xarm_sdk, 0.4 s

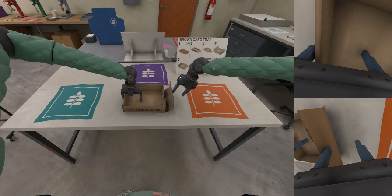R 689 -208 83, 1 38 -93, -2 -93 -38, 65. L 695 100 16, 0 2 -100, -2 -100 -2, 108. Base. Head 0 45. Camera 143 -3 588, 70 0 -71, 0 -100 0
right.set_servo_cartesian([689.3, -208.4, 83.2, -158.0, 0.0, -1.1])
right.set_gripper_position(506)
left.set_servo_cartesian([694.9, 99.8, 15.8, -178.9, -0.1, -1.1])
left.set_gripper_position(837)
base.move(0.0, 0.0, 0.0)
head.move(-0.1, 44.9)

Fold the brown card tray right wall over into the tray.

right.set_servo_cartesian([690.1, -172.0, 89.0, -158.0, 0.0, -1.0])
right.set_gripper_position(507)
left.set_servo_cartesian([694.9, 101.6, 9.5, -177.3, -0.1, -1.1])
left.set_gripper_position(838)
base.move(0.0, 0.1, 0.0)
head.move(-0.1, 44.8)
